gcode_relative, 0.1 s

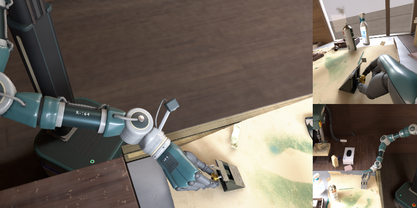R 679 -280 37, 69 37 -62, 62 -74 25, 9, tips 15 30 124, 16 65 125, 6 44 64, -10 42 57, -22 41 51. Camera 723 -685 810, -27 55 -79, 89 45 1

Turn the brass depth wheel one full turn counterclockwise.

G91 G1 X-0.5 Y0.9 Z0.2 A-2.5 B-1.7 C0.1 S0.0
